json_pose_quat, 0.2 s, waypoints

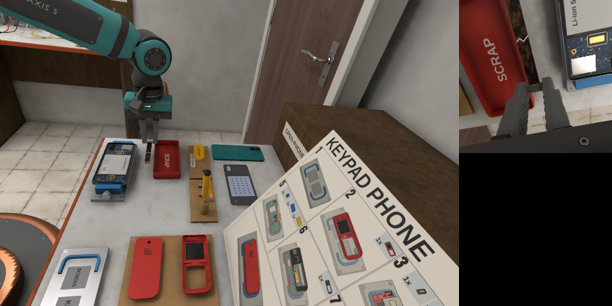R 467 280 56, -1 -1 -100, -98 -19 1, 17. Camera 628 -303 450, 8 82 -57, 99 1 15
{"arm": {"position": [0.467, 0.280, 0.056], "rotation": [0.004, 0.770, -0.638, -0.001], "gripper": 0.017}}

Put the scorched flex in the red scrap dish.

{"arm": {"position": [0.509, 0.308, 0.046], "rotation": [0.005, 0.777, -0.629, 0.003], "gripper": 0.010}}
